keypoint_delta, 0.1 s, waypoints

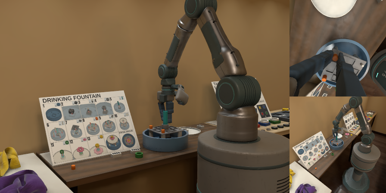R 116 359 1603, 1 100 -4, 64 -4 -76, 14. Base. Camera 470, 0 14 99, 100 1 0

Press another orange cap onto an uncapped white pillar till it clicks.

R501505498508500493490501514 B500499500
